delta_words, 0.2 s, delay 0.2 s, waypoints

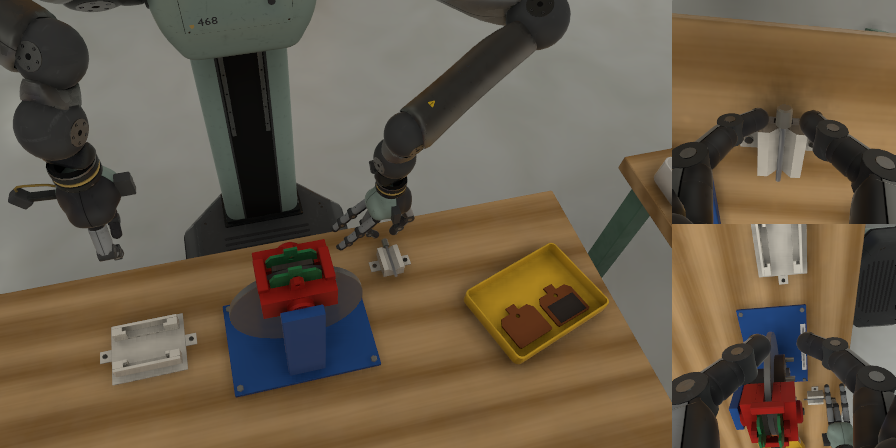R -311 716 469, 1 100 0, -22 0 97, 18, tips 0 -19 145, 23 101 131, 0 17 147, -23 103 129. L 116 1027 701, 0 100 0, 97 0 23, 22, tips 0 21 145, 23 -102 129, 0 -19 146, -23 -101 131. Base. Camera 1078, 1 82 57, 100 -1 0

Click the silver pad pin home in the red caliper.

R left 1 tipaway 1t500499500i500502499m500500500r500500500 L right 3 down 23 near 12 tipaway 0 open 1t500501500i500500500m500499500r500498498 B500500500
